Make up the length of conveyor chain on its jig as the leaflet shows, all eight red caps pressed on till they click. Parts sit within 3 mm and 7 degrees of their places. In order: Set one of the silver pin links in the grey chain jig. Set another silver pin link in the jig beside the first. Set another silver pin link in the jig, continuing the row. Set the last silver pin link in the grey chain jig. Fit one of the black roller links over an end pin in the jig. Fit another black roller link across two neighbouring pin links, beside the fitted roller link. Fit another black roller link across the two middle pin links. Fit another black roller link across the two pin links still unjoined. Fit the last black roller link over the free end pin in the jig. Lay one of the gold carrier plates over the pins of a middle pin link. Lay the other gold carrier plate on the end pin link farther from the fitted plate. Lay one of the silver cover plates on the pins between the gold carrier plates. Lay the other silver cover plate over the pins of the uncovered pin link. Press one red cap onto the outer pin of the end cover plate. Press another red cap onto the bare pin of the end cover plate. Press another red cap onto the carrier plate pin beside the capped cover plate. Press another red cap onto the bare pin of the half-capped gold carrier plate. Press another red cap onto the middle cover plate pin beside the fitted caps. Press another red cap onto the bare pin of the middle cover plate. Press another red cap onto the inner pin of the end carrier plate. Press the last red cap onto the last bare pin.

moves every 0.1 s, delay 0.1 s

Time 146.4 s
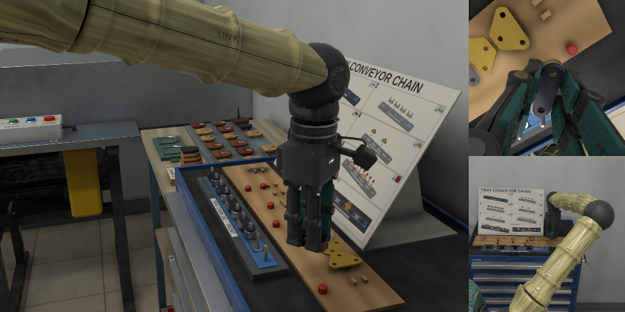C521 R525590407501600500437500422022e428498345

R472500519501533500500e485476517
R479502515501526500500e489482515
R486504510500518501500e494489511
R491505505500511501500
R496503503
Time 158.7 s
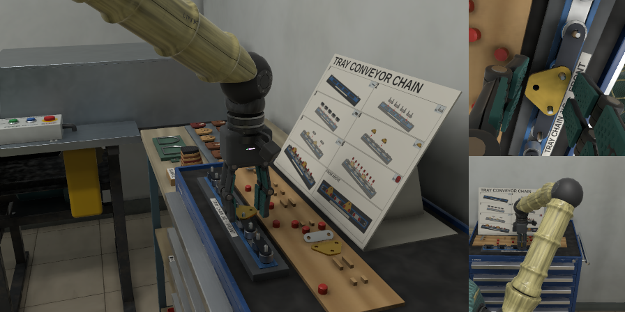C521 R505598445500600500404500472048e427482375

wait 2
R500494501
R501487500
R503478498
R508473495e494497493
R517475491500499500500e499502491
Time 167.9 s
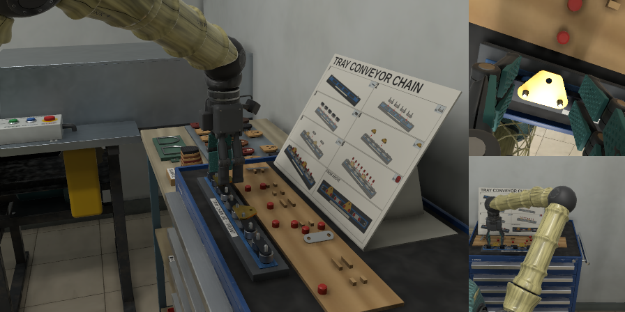C521 R495595482501600500532500405062e444497382

R505487508497490501500
R508494513495483503500
R512499520493475505500e519516527
R515501525491468506500e522521536
R517501528490462506505e520521545
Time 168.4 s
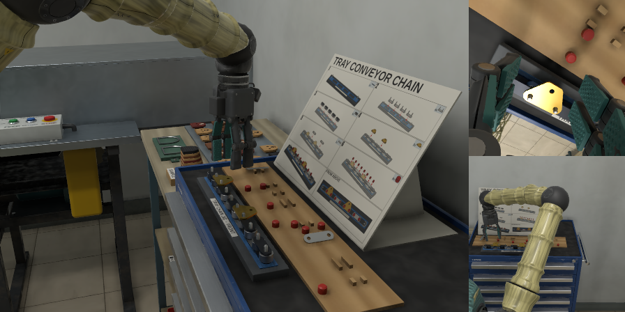C521 R499591489497600491561495421062e448499389

R519500531489459506500e518521550
R519499532489458507500e515521552
R519500530489460506500e510519549
R517502526491465505500
R513503521492472504500
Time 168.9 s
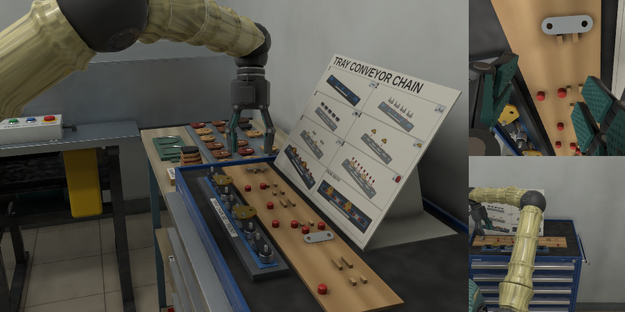C521 R510591505500595469599495485067e457511416

R509506515494479503500
R506509509497487501500
R503508504499493500500
R501503501
hold
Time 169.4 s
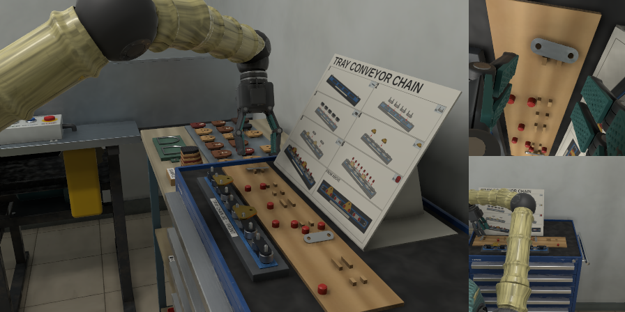C521 R513594511506593463599499514067e458516427

hold
R500500500
R500502500499500500500
R500506500e503505501
R499511501499500500500e504507501
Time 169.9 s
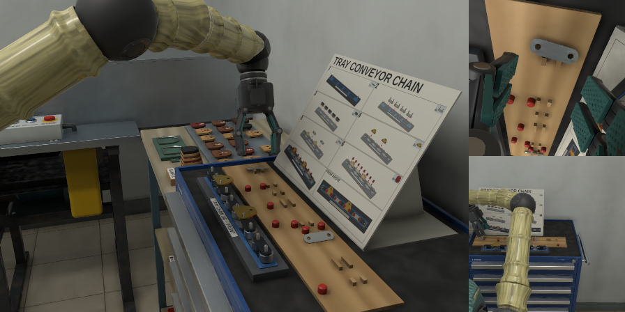C521 R513595511506592462599499514067e458516428

R500515500498499500500e503507503
R500516500
R499514501
R499510500
R500506500
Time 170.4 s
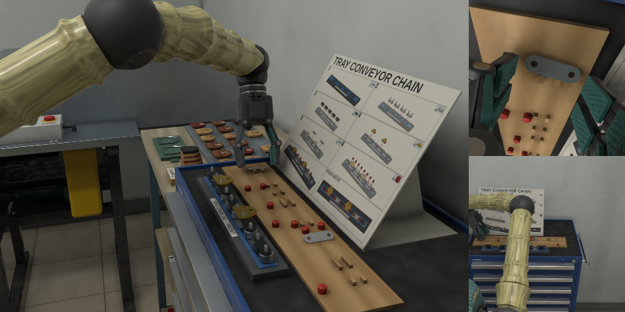C521 R513602511506592460599500515067e460519429

R500503500
hold
R500501500500500500460
R500501500500500500460
R500501500500500500490
R500503500500500500460
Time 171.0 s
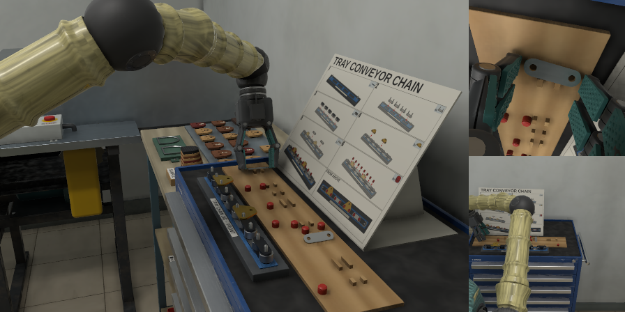C521 R513603511506592461599500515054e460520429

R500502500500500500490
R500502500500500500490
R501503499499500499490
R501503499499500499490
R500504499499500500460
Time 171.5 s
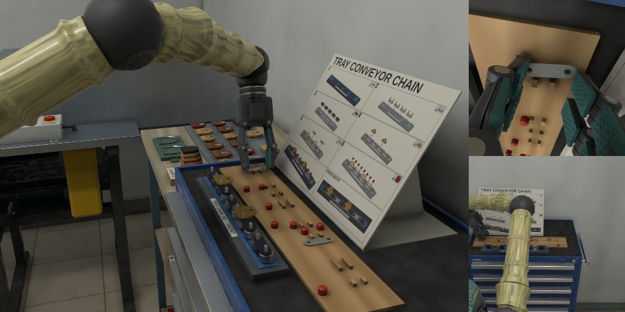C521 R513603512506592461599499515040e460519429

R500504499
hold
R500504499500500500500
R500503499
hold
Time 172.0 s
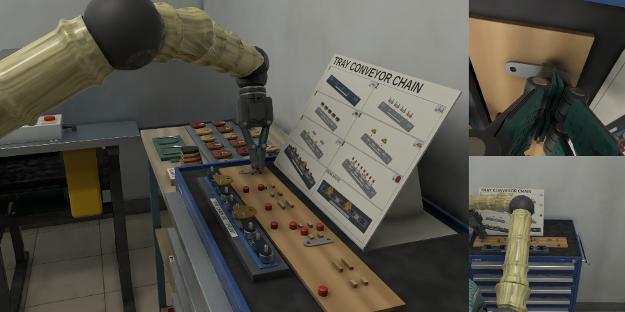C521 R513603512506592461599499514000e460520429

hold
R500499499
R500494499
R500485499e498496498
R499479500500500500540e497494498
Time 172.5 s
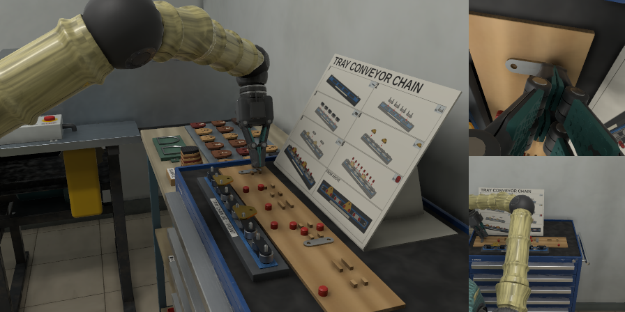C521 R513601511506592461599499514000e460519429

R500482500500500500540e497494499
R500489500500500500540
R500495500500500500540
hold
hold
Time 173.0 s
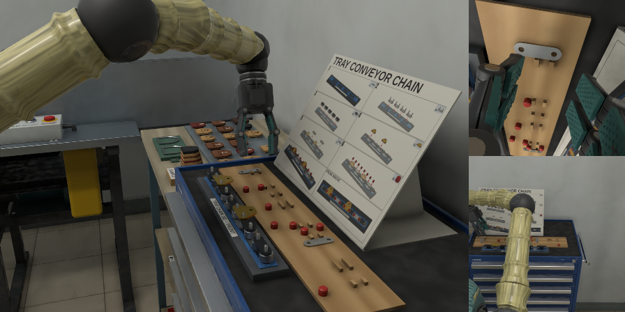C521 R513595511506592461599499515066e458516428

hold
R498500501505498501500
R495500501511495503497
R492501499519492505500
R490503499525490506500e512511439
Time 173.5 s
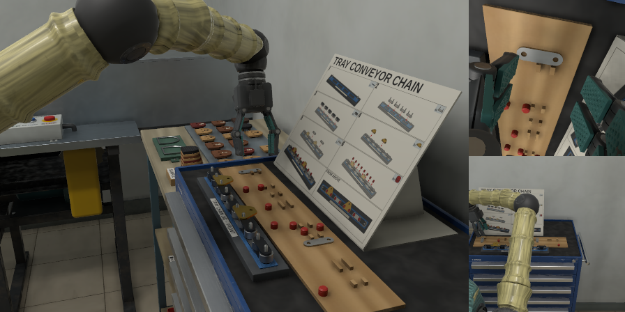C521 R512595512505596471598500520064e459516424

R491504499523491505500e512516445
R494505500516493504500e508515462
R496503502508496502500e504509481
hold
hold
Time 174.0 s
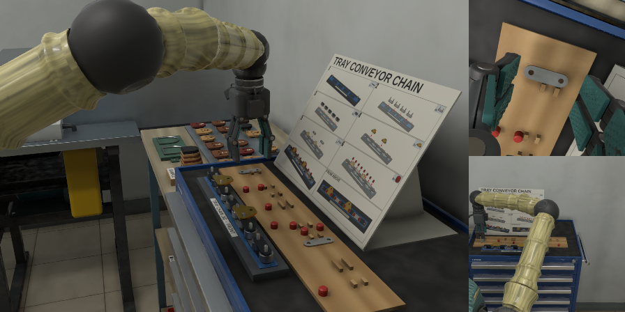C521 R508596512501600500595499532064e464522402

hold
hold
hold
R500504500
R500509500
R500513500
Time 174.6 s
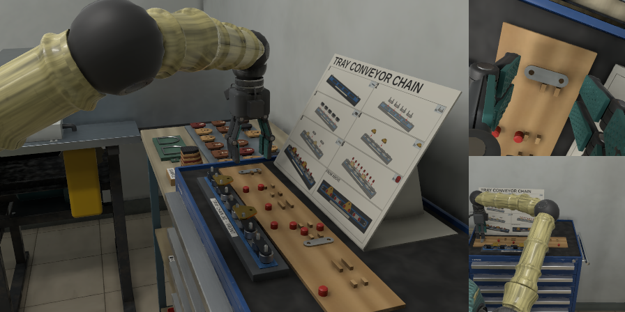C521 R509597511501600500595499532064e464522401

R500514500
R500514500
R500512500
R500508500
R500504500
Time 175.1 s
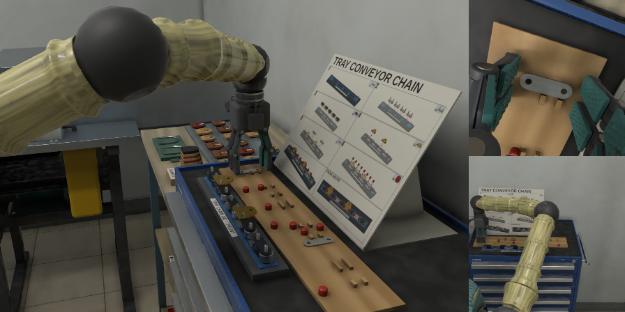C521 R509604511501600500595499532064e465525402

hold
R499501500
R499501500500500500460
R500501500500500500460
R501501500500501500460e502504499
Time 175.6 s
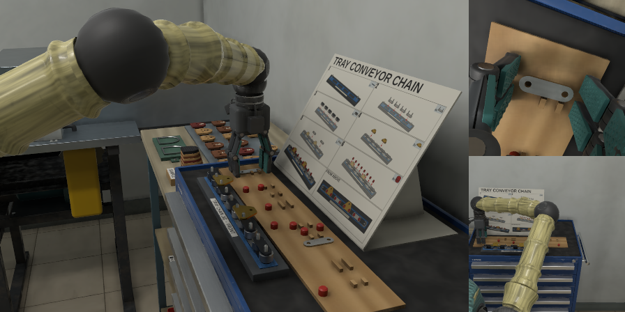C521 R508605511500600500595499532060e465525402

R501502500500501500490
R500502500500500500490
R500502500500500500490
hold
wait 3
R500497501
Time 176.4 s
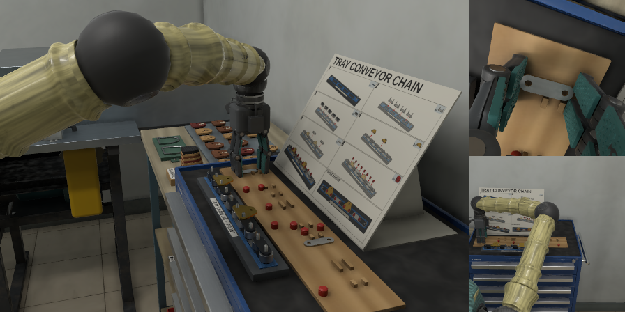C521 R509605511500600501595500531051e466526401

R500490500500499500500
R499478497500496500500
R497470492500492500500e495490490
R495472483500485500500e495493480
R494479474500477500500e496497471
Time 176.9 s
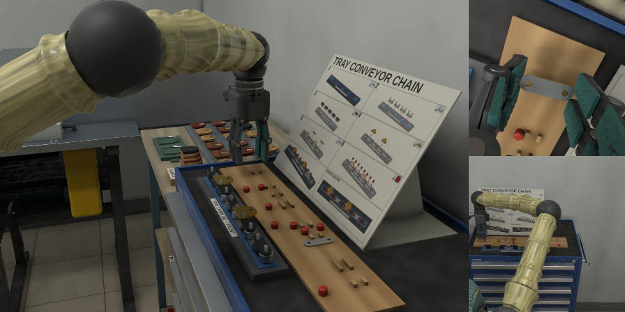C521 R508595509500600501592499540051e464522399

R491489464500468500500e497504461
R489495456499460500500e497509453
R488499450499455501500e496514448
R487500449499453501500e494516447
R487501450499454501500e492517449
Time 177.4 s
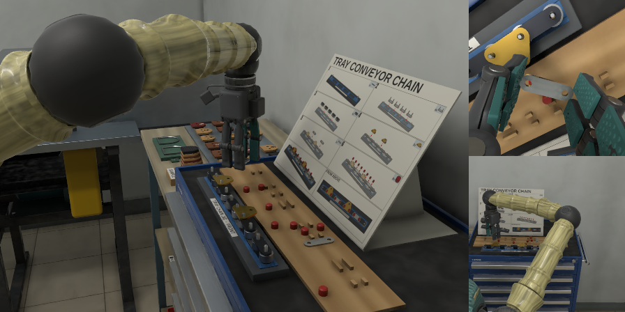C521 R503591486501600501544499590051e462525376

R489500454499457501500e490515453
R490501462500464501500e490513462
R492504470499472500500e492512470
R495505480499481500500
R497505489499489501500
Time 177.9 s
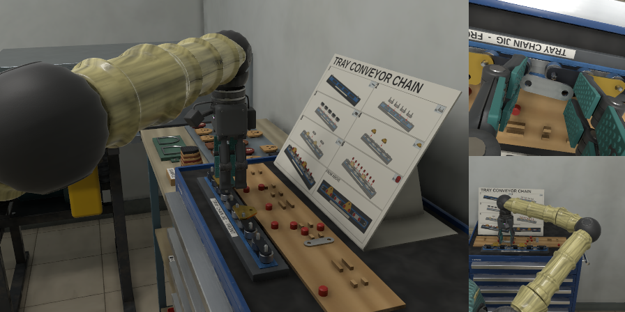C521 R497592465501600501478500598051e457533353

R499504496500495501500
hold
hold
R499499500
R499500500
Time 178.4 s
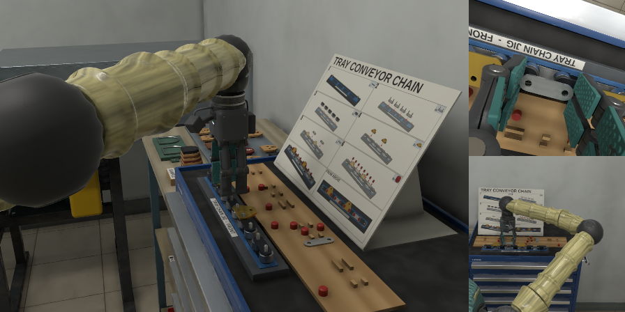C521 R497594463500600501471499596051e457535350

R500502500499501499500
R500504500
R500504500
R499504500
R499505500
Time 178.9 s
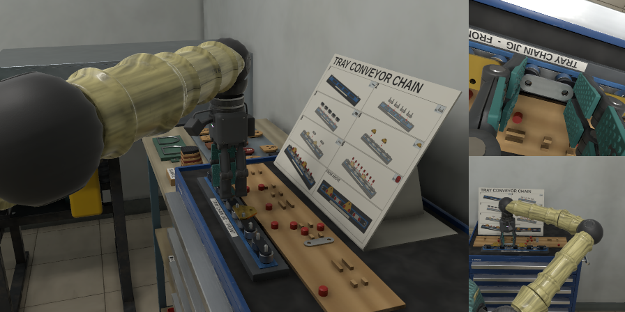C521 R497595463501600500472500596051e457535350

R500505500
R500505501
R500504501
R500503500
hold
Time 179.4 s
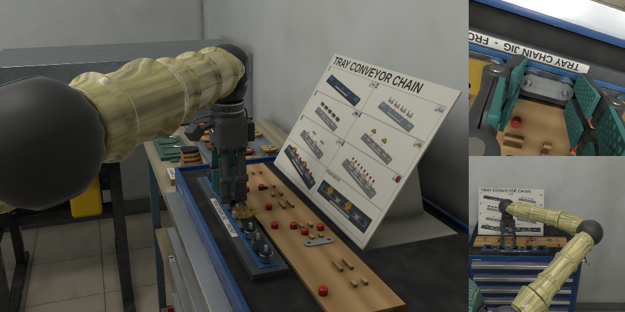C521 R497597463501600500472500596051e457535350

hold
R500500500
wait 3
R500500501500500500510
R500500501500500500508
hold
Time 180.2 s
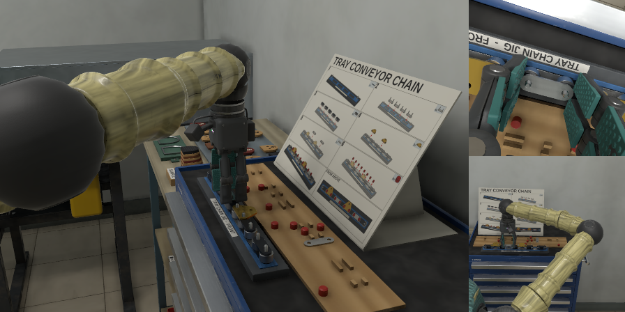C521 R497597463501600500472500596056e457535350

hold
hold
hold
R499495500
R500490499500501500500
R502483498500504500500
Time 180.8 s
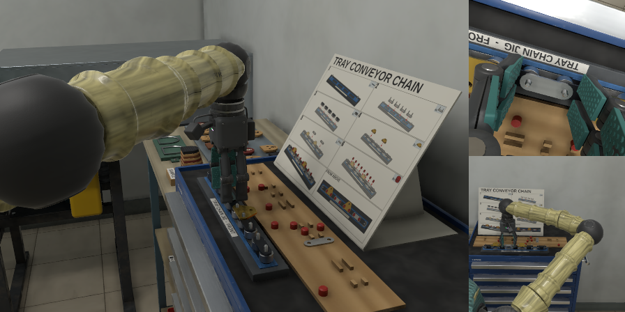C521 R497596463501600500472500596059e457535350

R506481495500508500500
R514486489500515500500e496496495
R521494483500524500500e496500493
R529499476500533500500e495499492
R534500472500539500504e494498491
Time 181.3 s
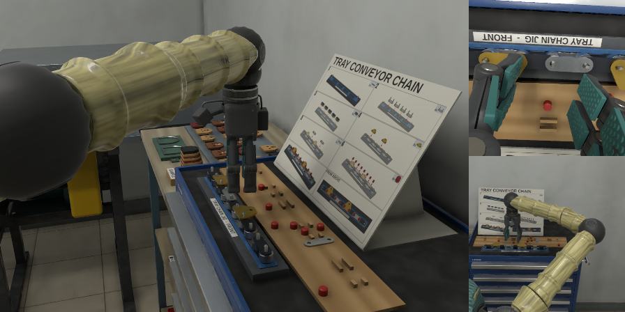C521 R504590457500600500502500600059e455532348

R539499468500545499500e494497492
R541500466500548499500e495498493
R540500467500546499500e497498496
R537501469500543500500e498498498
R531507474500536499500e500501499
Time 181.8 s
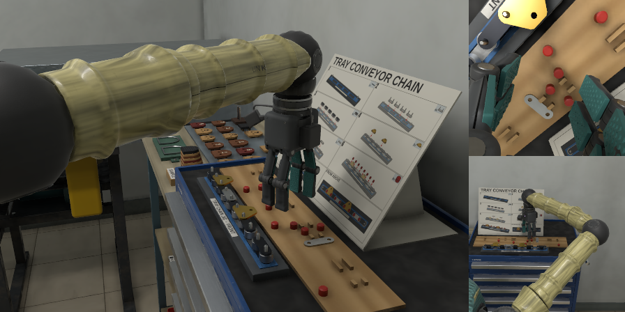C521 R526590439500600501576500565063e452531344

R524514480499528499500e502504500
R516516487499518499500e502505500
R509513493500510499500e502505499
R503506497500505499500
R500502500
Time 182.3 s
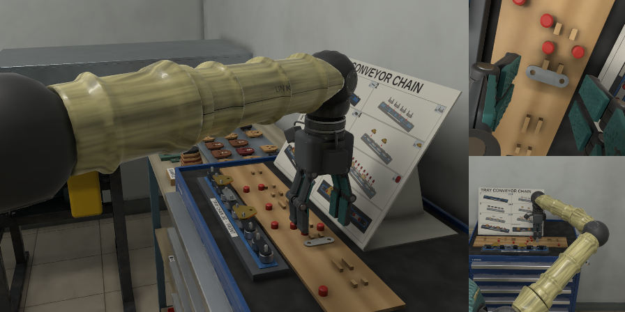C521 R536597431500600501595499530063e453533344

hold
R500500501
R500500500
R500503500
R500508501
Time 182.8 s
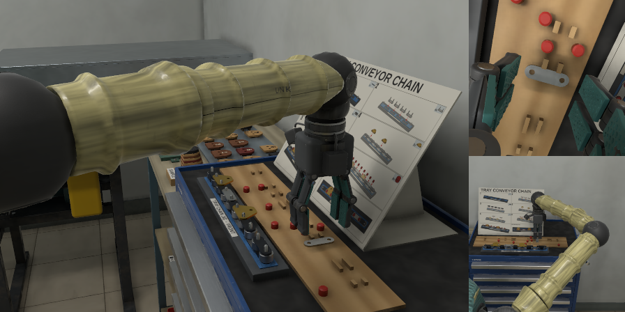C521 R536597431501600500596499530063e453533344

R500512501
R500514500
R500514500
R500512500
R500508501
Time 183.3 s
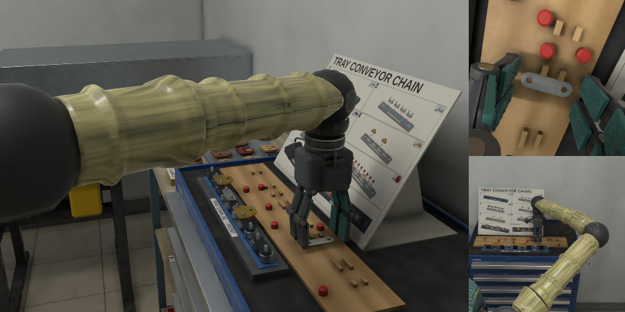C521 R536604431501600500595499530063e454535344

R499504501
hold
hold
R500500500500500500460
R500500500500500500460
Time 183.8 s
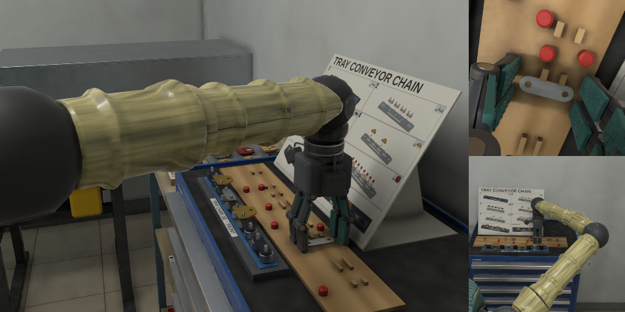C521 R536606431501600500595499530063e454536344

R500500500500500500460
R500502501500500500460
R500502501500500500490
R500502501500500500490
R500502501500500500490
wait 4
R500496501e501502500
R500489501
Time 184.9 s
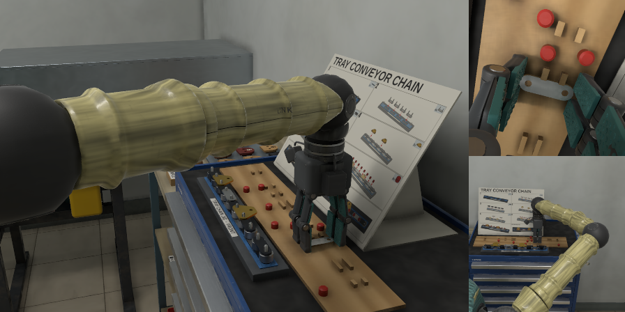C521 R536605431501600500595499530051e454536344

R498478500500497500500
R494470500500492500500
R489472499499484500500e494493495
R485479498499476500500e493497491
R480489497500467500500e492502486
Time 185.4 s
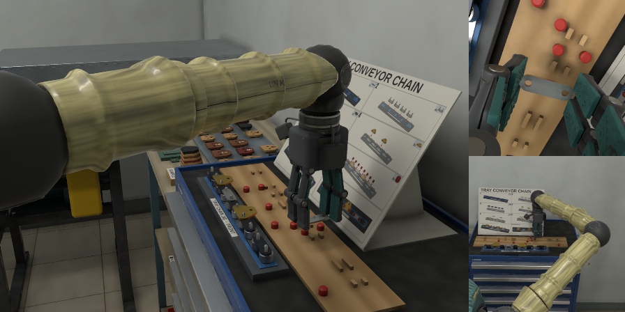C521 R533593430501600500589499546051e452533342

R474495497500460501500e491506482
R470499496500455501500e491508481
R470500496500452501500e490509480
R471500496500453501500e491509482
R473500496500456501500e491508484
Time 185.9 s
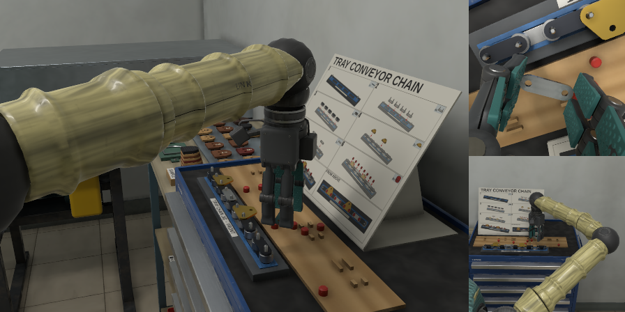C521 R518591428501600500528500596051e447536333

R477502497500464501500e493508487
R482503498500472500500e495507490
R488505499500481500500e497505493
R493506500500489501500e499505496
R497504500500495501500
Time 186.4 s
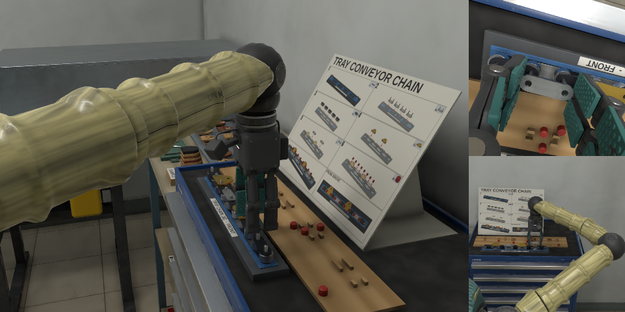C521 R508593426501600500474500597051e443539326

hold
hold
hold
hold
R500501501
R500503500500501499500
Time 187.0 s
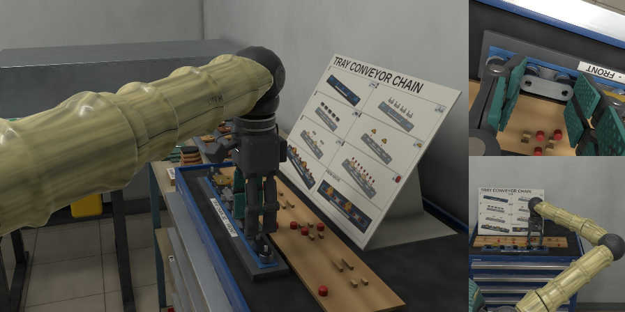C521 R508594426500600500471500596051e443540325

R500505500
R500505501
R500504501
R499504501
R499504500
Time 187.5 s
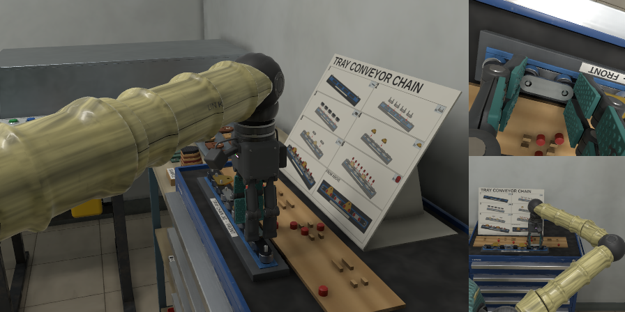C521 R508596426501600500472500596051e443541325

R500504500
hold
hold
R500501501499500500510
R500501501499500500508
hold
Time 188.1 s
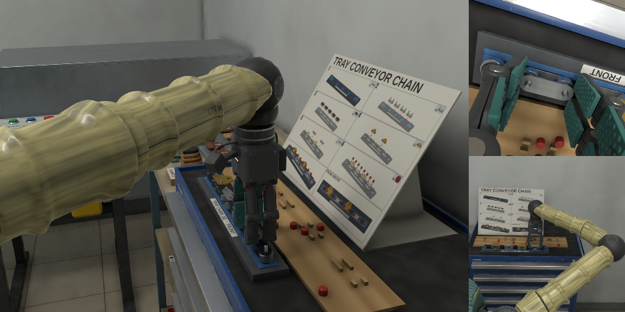C521 R508598426501600500472500596051e443541325

hold
hold
hold
R499494500
R500488500
R501483498500503500500
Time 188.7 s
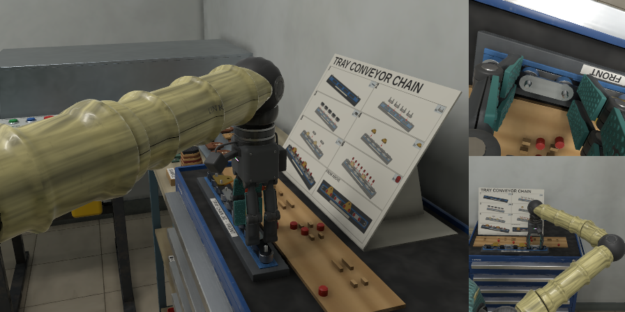C521 R508597426501600500472500596059e443541325

R503481496500508500500
R508487490500516500500e497499497
R513494483500524500500
R518499477500533500500
R521500473500540499467e493499493
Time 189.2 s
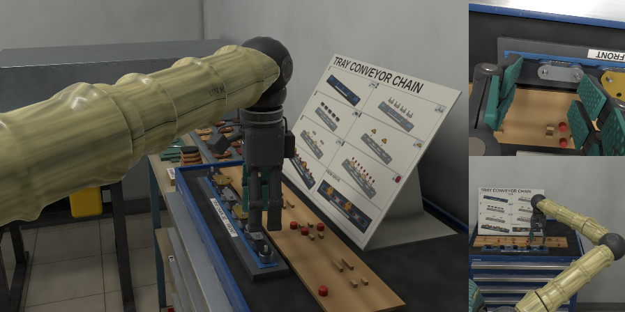C521 R511590421500600500495500600059e441539324

R523499469500545499500e494501493
R525500467500548500500e494499494
R525500468500547500500e496498496
R522501471500544500500e497499497
R518507476500537499500e498501497
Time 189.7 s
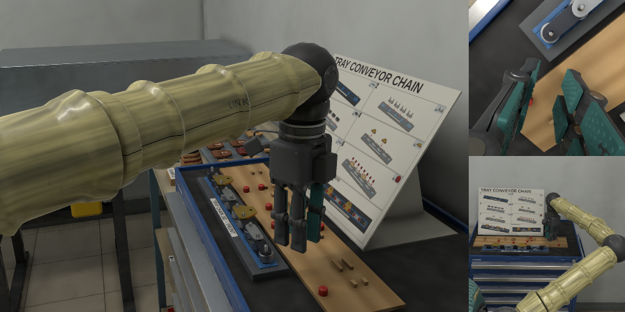C521 R525590405500600500571500570026e439538321

R514514481499529499500e499504497
R510516488499519499500
R506513493500511500500
R502506497
hold
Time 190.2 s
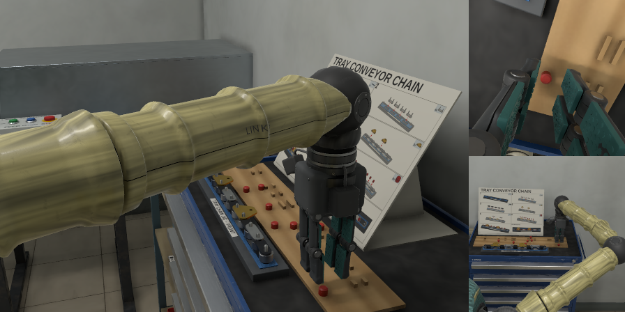C521 R532597395500600500596500529026e438540320

hold
hold
hold
R499505501500500499497
R499510501
R499513500
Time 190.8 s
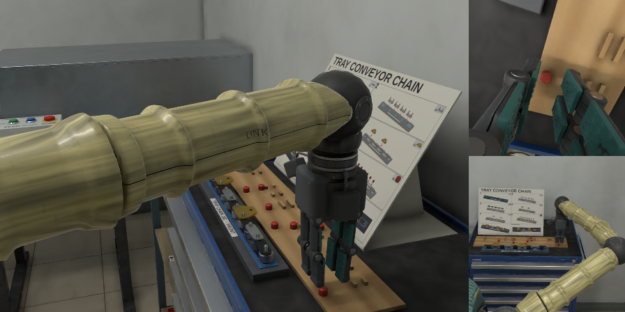C521 R532598395501600500596499529023e438540320

R499514500
R499511501
R500507501
hold
hold
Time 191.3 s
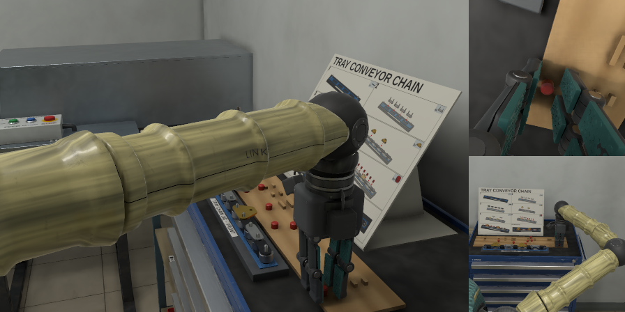C521 R532604395501600500596499529023e438542319

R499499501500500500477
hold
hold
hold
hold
